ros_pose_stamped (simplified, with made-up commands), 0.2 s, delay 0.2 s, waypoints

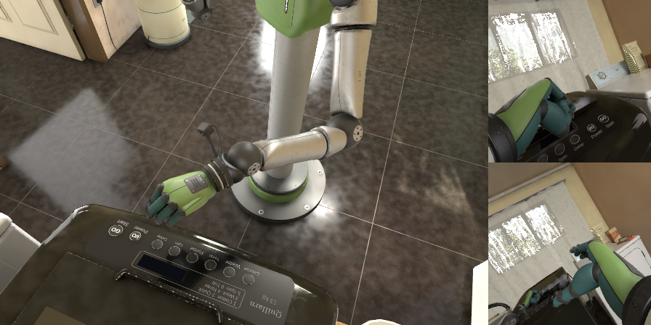R 467 -115 1255, 35 93 -12, 88 -28 38, 96, tips 15 -12 123, 21 106 124, 4 106 125, -13 107 122, -28 104 102. L 716 390 1060, 77 -15 -62, -64 -21 -74, 0, tips 21 -44 81, 17 -47 124, 6 -44 75, -10 -40 66, -22 -39 60. Camera 728 752 1684, -31 -47 -82, -83 56 -1
right_pose: {position: {x: 0.4667, y: -0.1153, z: 1.2547}, orientation: {x: -0.520, y: -0.539, z: -0.607, w: 0.265}}
right_gripper: {position: 0.0960}
right_thumb: {thumb_x: 0.0149, thumb_y: -0.0120, thumb_z: 0.1231}
right_index: {index_x: 0.0211, index_y: 0.1056, index_z: 0.1242}
right_middle: {middle_x: 0.0039, middle_y: 0.1063, middle_z: 0.1253}
right_ring: {ring_x: -0.0126, ring_y: 0.1067, ring_z: 0.1216}
right_little: {little_x: -0.0282, little_y: 0.1043, little_z: 0.1022}
left_pose: {position: {x: 0.7158, y: 0.3897, z: 1.0601}, orientation: {x: -0.679, y: 0.591, z: -0.378, w: 0.216}}
left_gripper: {position: 0.0000}
left_thumb: {thumb_x: 0.0215, thumb_y: -0.0437, thumb_z: 0.0808}
left_index: {index_x: 0.0174, index_y: -0.0470, index_z: 0.1243}
left_middle: {middle_x: 0.0059, middle_y: -0.0438, middle_z: 0.0748}
left_ring: {ring_x: -0.0098, ring_y: -0.0404, ring_z: 0.0664}
left_little: {little_x: -0.0219, little_y: -0.0389, little_z: 0.0599}

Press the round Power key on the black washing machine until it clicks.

right_pose: {position: {x: 0.4667, y: -0.1154, z: 1.2547}, orientation: {x: -0.519, y: -0.539, z: -0.607, w: 0.265}}
left_pose: {position: {x: 0.7529, y: 0.3810, z: 1.0291}, orientation: {x: -0.660, y: 0.619, z: -0.335, w: 0.263}}
left_thumb: {thumb_x: 0.0220, thumb_y: -0.0446, thumb_z: 0.0810}
left_index: {index_x: 0.0174, index_y: -0.0484, index_z: 0.1249}
left_middle: {middle_x: 0.0062, middle_y: -0.0438, middle_z: 0.0754}
left_ring: {ring_x: -0.0099, ring_y: -0.0405, ring_z: 0.0663}
left_little: {little_x: -0.0224, little_y: -0.0389, little_z: 0.0608}
